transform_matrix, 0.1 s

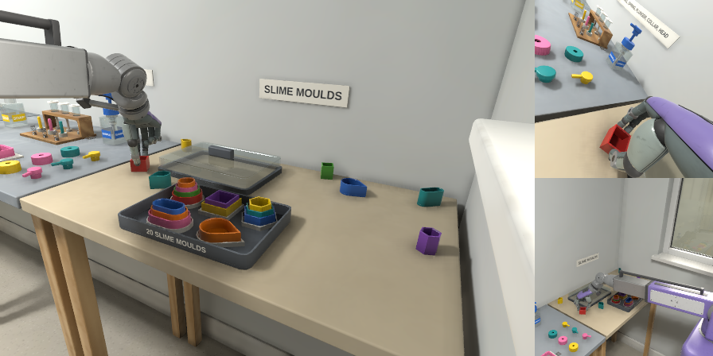R 784 119 35, 0 0 -100, 79 61 0, 35, tips 15 21 123, 24 72 123, 6 72 123, -9 32 78, -18 32 70. Base. Camera 271 -525 293, 82 44 -37, 49 -87 3
matrix: -0.611 0.792 -0.004 0.784 0.792 0.611 0.003 0.119 0.004 -0.001 -1.000 0.035; gripper: 0.035; thumb: 0.015 0.021 0.123; index: 0.024 0.072 0.123; middle: 0.006 0.072 0.123; ring: -0.009 0.032 0.078; little: -0.018 0.032 0.070
base: 0.000 0.000 0.000

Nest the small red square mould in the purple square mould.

matrix: -0.597 0.802 -0.004 0.783 0.802 0.597 0.002 0.110 0.004 -0.002 -1.000 0.062; gripper: 0.019; thumb: 0.015 0.028 0.121; index: 0.023 0.068 0.122; middle: 0.006 0.069 0.122; ring: -0.009 0.031 0.074; little: -0.017 0.032 0.067
